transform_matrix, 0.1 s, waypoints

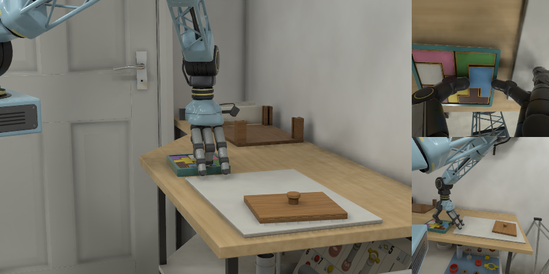R 616 -122 26, -1 -2 -100, -34 -94 2, 42, tips 0 -33 158, 30 114 166, 0 32 161, -30 115 165. Camera -337 -1555 438, 55 81 -19, 83 -56 -1
matrix: 0.940 -0.342 -0.007 0.616 -0.342 -0.939 -0.017 -0.122 0.000 0.018 -1.000 0.026; gripper: 0.042; thumb: 0.000 -0.033 0.158; index: 0.030 0.114 0.166; middle: 0.000 0.032 0.161; ring: -0.030 0.115 0.165

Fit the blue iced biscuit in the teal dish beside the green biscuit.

matrix: 0.935 -0.354 -0.007 0.617 -0.354 -0.935 -0.018 -0.122 0.000 0.019 -1.000 0.027; gripper: 0.039; index: 0.030 0.114 0.165; middle: 0.000 0.030 0.160; ring: -0.030 0.114 0.165
